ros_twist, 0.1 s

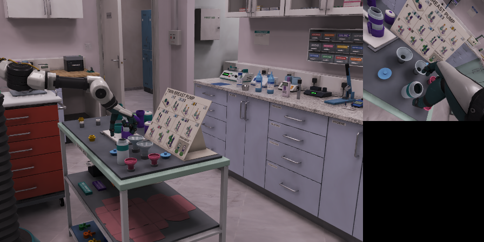R 353 -746 157, -2 2 -100, 96 -27 -3, 76, tips 15 1 125, 24 93 126, 6 92 126, -10 40 66, -22 39 59. Base. Camera -656 -1921 613, 74 62 -26, 64 -77 0

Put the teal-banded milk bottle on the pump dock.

twist: {linear: {x: -0.013, y: -0.009, z: -0.027}, angular: {x: -0.04, y: -0.02, z: -0.03}}
gripper: {position: 0.076}
thumb: {thumb_x: 0.000, thumb_y: 0.000, thumb_z: 0.000}
index: {index_x: 0.000, index_y: 0.000, index_z: 0.000}
middle: {middle_x: 0.000, middle_y: 0.000, middle_z: 0.000}
ring: {ring_x: 0.000, ring_y: 0.000, ring_z: 0.000}
little: {little_x: 0.000, little_y: 0.000, little_z: 0.000}
cmd_vel: {linear: {x: 0.000, y: 0.000}, angular: {z: 0.00}}
